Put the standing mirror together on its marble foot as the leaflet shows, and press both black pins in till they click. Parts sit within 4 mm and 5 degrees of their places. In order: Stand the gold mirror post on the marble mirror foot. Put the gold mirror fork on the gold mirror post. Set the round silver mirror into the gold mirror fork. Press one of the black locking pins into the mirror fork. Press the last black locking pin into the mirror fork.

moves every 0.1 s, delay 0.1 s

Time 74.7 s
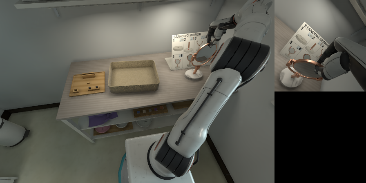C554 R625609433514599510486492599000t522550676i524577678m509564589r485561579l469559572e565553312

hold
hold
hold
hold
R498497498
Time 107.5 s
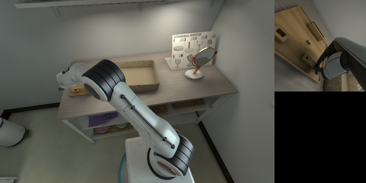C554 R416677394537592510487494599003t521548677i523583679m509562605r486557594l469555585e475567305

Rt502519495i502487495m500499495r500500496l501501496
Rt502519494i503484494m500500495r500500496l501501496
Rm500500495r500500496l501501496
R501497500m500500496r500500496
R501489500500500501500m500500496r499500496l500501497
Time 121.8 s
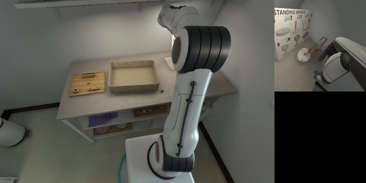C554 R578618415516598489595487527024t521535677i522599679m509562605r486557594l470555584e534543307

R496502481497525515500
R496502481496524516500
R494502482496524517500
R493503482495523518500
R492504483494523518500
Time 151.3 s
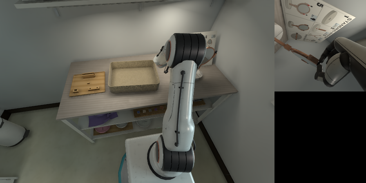C554 R606626428599500488512499599000t524550654i526580656m509563595r486559585l469557577e535555325

R505497498501497515500t500498500i500502500
R504498498501497517500t500494500i499508500m500500503r500499502l500500502
R504498498501496518500m500498505r500499503
R504497498501496519500t500498500m500498506l500500502
R504498498501496519500m500499505r500500503l500500502
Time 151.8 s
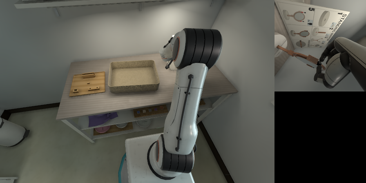C554 R608627428596527493507500600008t524545654i525587656m509562598r486558586l469557578e537547315

R503498499501496518500r500500503l500500502
R502499499501497517500m500501503r500500503l501500502
R501498499501497516500m500501503r500500503l501500502
R502498499501498513500r500500503l500500502
R501497499501498508500l500500502
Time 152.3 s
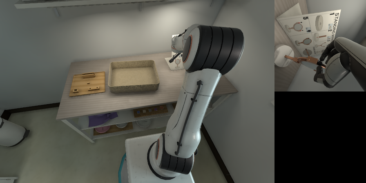C554 R609629428583556499500501600008t524545654i525588657m509561604r486558591l469557581e540542306

Rr500499502l500499502
R500499499l501499501
Rl501499501
hold
R500499498
R499500497
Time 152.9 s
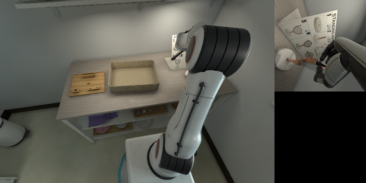C554 R609628429579561501498501600008t524545654i525588657m509561605r486557594l470556584e541542304

hold
R499500498
R499500498
hold
hold
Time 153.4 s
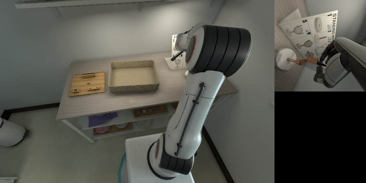C554 R609629428579561501498500600008t524545654i525588657m509561605r486557594l470556584e541542304

Rt500503501i500497500
Rt500505501i500495500
Ri500495500
Rt501503500i501495500
Rt500498500i500499500
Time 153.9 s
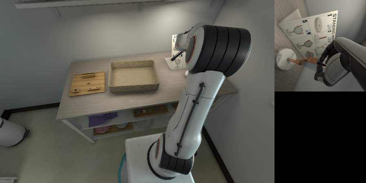C554 R608629428579561501498500600002t524549655i525584657m509561605r486557594l470556584e541541304

Rt501500498i501498498m500501499r500500499l500500499
Rt501503498i501497498m500500496r500500496l501500496
Rm500500495
Ri500497499m500500495r500500496l501501496
Rt500503499m500500495r500500496l501501496
Rm500500496r499500496
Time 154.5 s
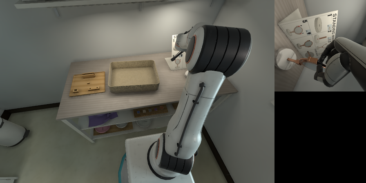C554 R608629428579561501498500600001t525549654i526583656m509562599r486557590l470556580e541542304

Ri500497499m500500496r499501496l500501497
Rm500501496r500501496l500501497
hold
Rm500501498r500502498l500501498
hold
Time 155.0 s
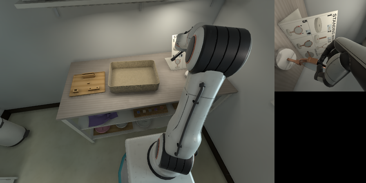C554 R608629428579561501498500600001t524550654i526582656m509562593r486557584l470558575e541541304

hold
R500498499500500499500r499502499
R499497498499500497500
R498497498500501492500
R497498498502501488500
R496499498503500486500
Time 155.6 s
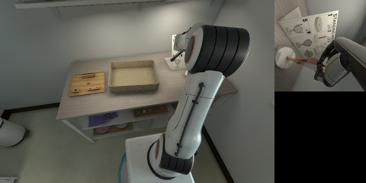C554 R608628428582557501499501600002t524550654i526583656m509563592r486560582l469559574e540542305

R497499498503500487500
R497499499502500491500
R498499499501500495500
hold
R499499499500500499500
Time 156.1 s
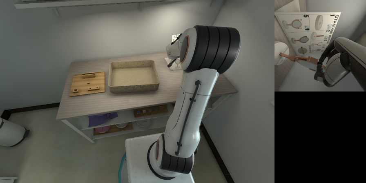C554 R607627427591541503499497600002t525550654i526582656m509563592r486560582l469559574e539543307

R500499499
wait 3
R500498498
hold
hold
R499499498
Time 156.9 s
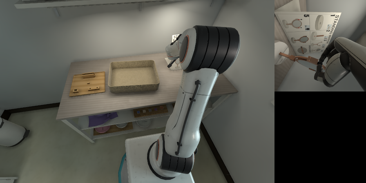C554 R607627427592540503499497600002t525550654i526583656m509563592r486560582l469559574e539543307

hold
R499500499
Rt500501500i500499500
Rt500499500i500501500
Rt500498500i500501500
Rt500498500i500502500
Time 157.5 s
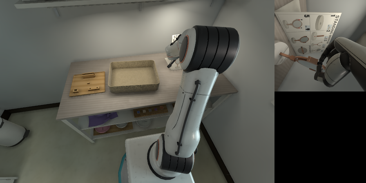C554 R607628427592540503499497600003t524549654i525583657m509563592r486560582l469559574e539543307

Rt500497500i500503500
Rt500496500i499505500m500500501r500499501l500499501
Rt500497500m500499507r500497504l500500504
Rt500499500m500500509r500497505l500499505
Rm499500508r501497505
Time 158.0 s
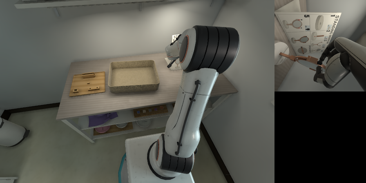C554 R607628427592540503499497600009t524545654i525588657m509563593r486559582l469558574e539543307

Rm499499505r500498504l502497505
Rm500499504r500500503l501498504
Rm500500503r500500503l501498504
Rr500500503l500500503
Rr500500502
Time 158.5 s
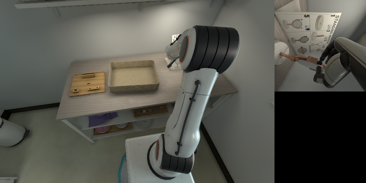C554 R607628427592540503499497600010t524544654i525590657m509561604r486556590l470555583e539543307

Rm500500501r500501502
hold
Rt500497500i500502499
Rt499491500i499508499
R500498498t499491501i499508500
hold
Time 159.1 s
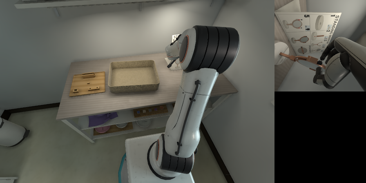C554 R607628427592540503499497600018t524539654i524595656m509562605r486557593l470555585e539543307

Rt500498500
hold
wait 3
R500498499500500503500
R500496500500500507500
R500493500501500511500
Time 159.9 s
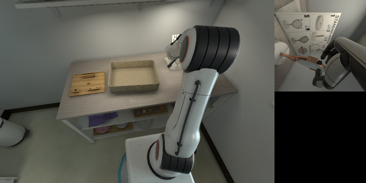C554 R607628427591541502499497600023t523535655i524598657m509562605r486557593l470555585e539543307

R500493499501500514500
R500492498500499516500
R499492499500499516500
R499492499501500516500
R500493499501500515500
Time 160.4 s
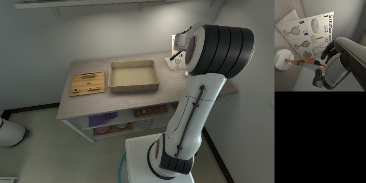C554 R606626427580560503499497600023t523535655i524598657m509562605r486557593l470555585e540540301

R500494499500499515500
R499495499500499514500
R500494499501499513500
R500496499501499513500
R500496499500498513500
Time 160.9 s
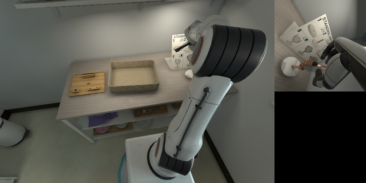C554 R605624427560580504498496600023t523535655i524598657m509562605r486557593l470555585e543539299

R499497499500497512500
R499497499500496512500
R500497498500495513500
R500497499500494513500
R500497499500494512500
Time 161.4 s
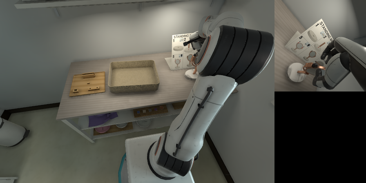C554 R604622427541591507493496600023t523535655i524598657m509562605r486557593l470555585e546540299

R500498499499493512500
R500499499499493511500
R500500499499495510500
R500499499499496508500
hold
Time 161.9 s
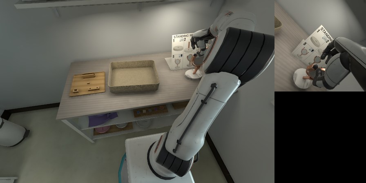C554 R604622428522597509482495598023t523535655i524598657m509562605r486557593l470555585e552543302

hold
R499500498
hold
hold
hold
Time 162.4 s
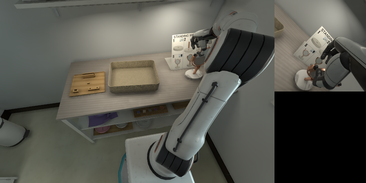C554 R603622427518598508480495598023t523535655i524598657m509562605r486557593l470555585e554543303

R499499499
R498499499
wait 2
R500499499
hold
R500495499
R500487499
R499481499
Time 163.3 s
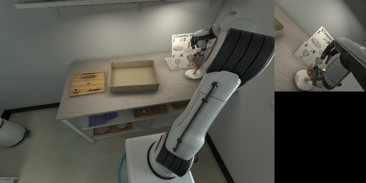C554 R603622428518598508480495598023t523535655i524598657m509562605r486557593l470555585e553543303

R499482499
R499487499
R500493499
hold
hold
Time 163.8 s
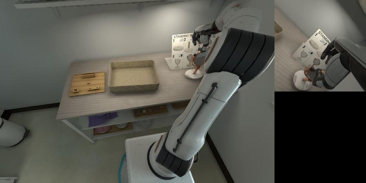C554 R603615428518598508480495598023t523535655i524598657m509562605r486557593l470555585e553543302

hold
Rt500499501i499502502
Rt501492511i498512513
Rt500478521i497530521
Rt501461519i499541515
Rt499462508i501532504
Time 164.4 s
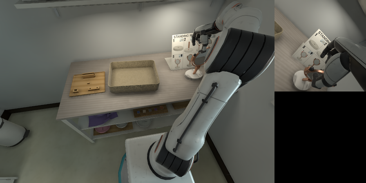C554 R603615428518598508480495598054t524518673i520624677m509562605r486557593l470555585e553543302

Rt498477499i501513499
Rt498489498i501505499
Ri500502499
hold
hold
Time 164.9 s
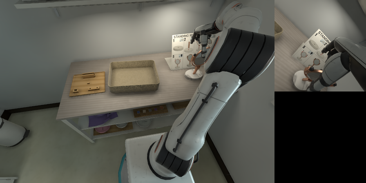C554 R603615428518598508480495598098t522484675i522646677m509562605r486557593l470555585e553543302

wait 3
Rt500507502i500501500
Rt500512501i500495500
Rt500515501i500490500
Rt499511500i500489500
Rt499511500i500489500
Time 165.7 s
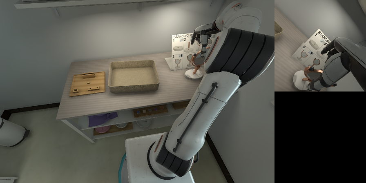C554 R603615428518598508480495598081t522497677i522636678m509562605r486557593l470555585e553543302

Rt500512500i500489500
Rt500512500i500489500
Rt500511500i500489500
Rt500510500i500489500
Rt500510500i500489500
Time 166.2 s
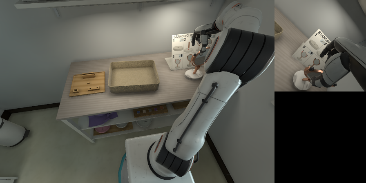C554 R603615428518598508480495598054t521515677i522618678m509562605r486557593l470555585e553543302

Rt500509500i500488500
Rt500509500i500488500
Rt500509500i500494500
Rt500499500
Rt500503499i500494499m500500499r500501499l501500499
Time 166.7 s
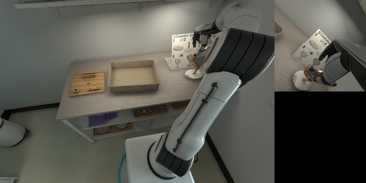C554 R603615428518598508480495598030t521530677i522601678m509562605r486557593l470555585e553543302

Rt500503500i499497500m500501500r500501500l501500500
Rt500505500m500500501
Rt500501500i500499500m500500501
Rt500502500i500500499
hold
Ri500501500
hold
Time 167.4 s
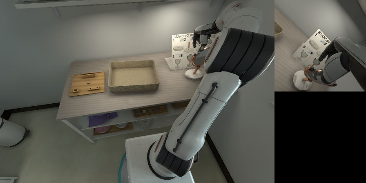C554 R603615428518598508480495598024t522535677i522598677m509562606r486557593l470555584e553543302

hold
R500507498
R499515498
R499518498
R499514499
R500508499
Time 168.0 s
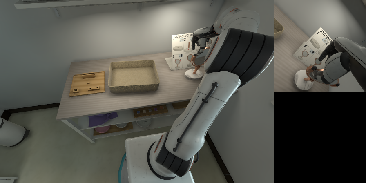C554 R603619427518598508480495598024t522535677i522598678m509562606r486557593l470555584e553543303

hold
hold
hold
R500502498
R501505498t500503500i500498500
R501505498500501500500t500505500i500496500
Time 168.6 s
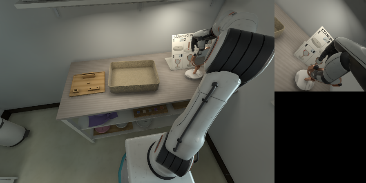C554 R603623427518598508480495598024t522535677i522598678m509562606r486557593l470555584e554543303

R501504498500502500500i499496500
R500502499t499504500i499496500
Rt500504500i500495500
Rt500504500i500495500
Rt500504500i500495500
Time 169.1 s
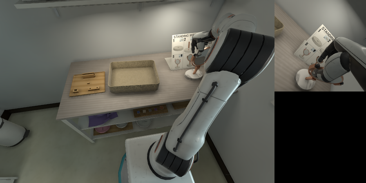C554 R604625427518598508482495598015t521541677i521593678m509561605r486557593l470555584e554544303

Rt499504500i500495500
Rt500504500i501495500
Rt500504500i501494500
R500500498t500504500i500495500
Rt500504500i500495500
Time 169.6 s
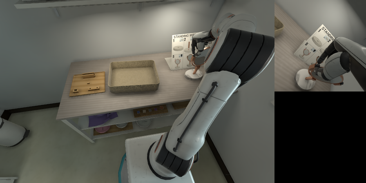C554 R604625427518598508482495598005t521547677i522586678m509561605r486557593l470555584e554544303

R500499499t500501500i500498500
Rt500506498i501493498m500500498r499500499l500500499
Rt501512496i502488495m500499495r499500496l500500496
R499500499t501518494i503482493
R497501498501500498500t503527490i505474489m500500495r500500496l501501496
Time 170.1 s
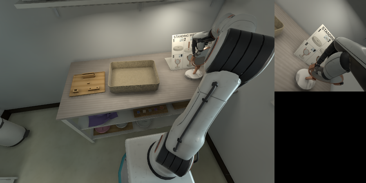C554 R604625427518598508482495598000t522550676i523581678m509561602r486557591l470556582e554544303

R494502497501500496500t503530488i505471487m500500495r500501496l501501496
R492504497501500494500t503530488i505470487m500500496r500501496
R491504497501500493500m500500496r500501496l500501497
R491505497502500493500t507529489i496471487m500500496r500501496l500501497
R493506497502500494500t511530489i501471487m500500496r500501496l500501497
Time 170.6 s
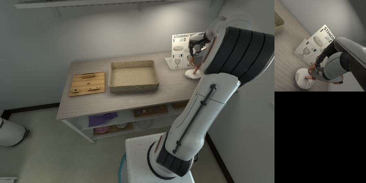C554 R601627427527596510481495598000t516552675i526580678m509561595r486558584l470557576e550541301

R495507497501500495500t512530488m500501496r500501497l500501497
R497507498
R499505498500500499500i505471488m500502498r499502498l500501498
hold
hold
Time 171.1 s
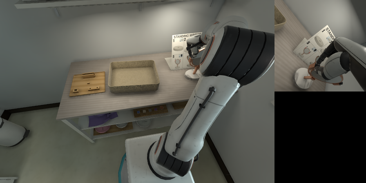C554 R599629426532594512481494598000t522552676i528581678m509563590r486560580l469559572e548540298

Ri499469485m500501499r500501499
hold
Rt509529488
R501503499t510527490i501473488
R504499500499500502500t510523492i500478491
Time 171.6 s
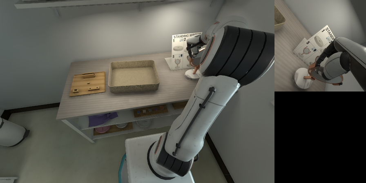C554 R599628426533594512481494598000t519552676i526580678m509564589r486561579l469559572e548540298

R508496501499500504500t510519494i501482493
R511494502498500505500t507517495i502485495
R511494502498500506500t504512496i502489496
R508495501499500505500t500505499i500496499
R507496500500500504500t499500500i500500499
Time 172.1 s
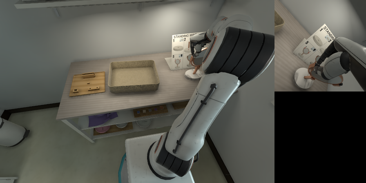C554 R603627427525596509481495598001t524550676i523581678m509564589r486561579l469559572e551542301

R503497500t499499500i500501500
R501496500t499498500i500501500
R500489499t500498500i500501500
R500480498500500500500t499495500i499505500m500499502r500499502l500499502
R498473492t499490500i499511500m500501505
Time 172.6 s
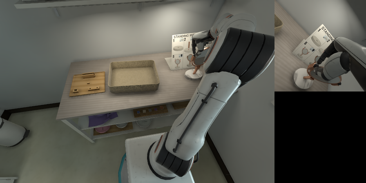C554 R604623427522597509481495598006t523547677i523583678m509564589r486561579l469559572e552543302

R496470485500500501500t499489500i499513500m500499507r500497508l500499506
R494468475500500502500m499498511r500498506l502496506
R493467467499500502500l502498507
R492467464499500503500m500500503r500500503l501499505
R492470466m500500503r500500503l500501504
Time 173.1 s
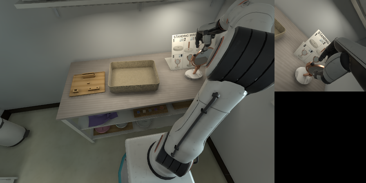C554 R602607415520598510481494598023t521535676i522598678m509562601r486558587l470556581e548538292

R493478474498500502500m500500503r500500503l500500503
R495485483r500500503
R498493491m500500502r500500503
hold
Rr500499502
